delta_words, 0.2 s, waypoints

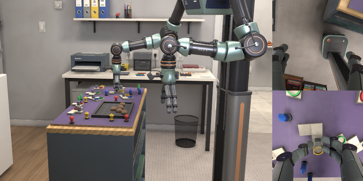R -116 416 2015, -1 100 8, -7 -8 99, 17, tips 0 -18 146, 12 16 147, -12 16 147. L 126 336 1293, 0 100 0, -15 0 99, 126, tips 0 75 145, 12 -74 147, -12 -74 147. Base. Camera 464, 0 21 98, 100 -1 0

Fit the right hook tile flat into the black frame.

R down 6 away 1 tipaway 0 close 10t500505500i500494500m500494500 L right 0 tipaway 0
